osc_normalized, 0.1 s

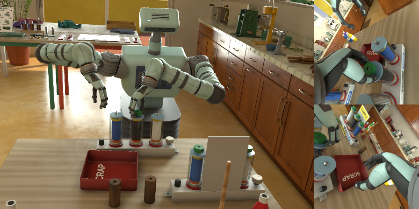R 517 -263 1050, 0 1 -100, 87 50 0, 48, tips 13 9 104, 20 70 105, 5 69 106. L 461 -109 989, 0 0 -100, -74 67 0, 36, tips 13 -15 104, 19 -64 105, 5 -64 105. Base. Camera 1698 -222 1518, -92 14 -37, 13 99 7

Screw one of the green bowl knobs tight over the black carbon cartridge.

[0.000, 0.000, 0.000, 0.000, 0.000, 0.000, -0.20, 0.000, 0.000, 0.000, 0.000, 0.000, 0.000, 0.000, 0.000, 0.000, 0.000, 0.000, 0.000, 0.000, 0.000, 0.000, 0.20, 0.000, 0.000, 0.000, 0.000, 0.000, 0.000, 0.000, 0.000, 0.000, 0.000, 0.000, 0.000]
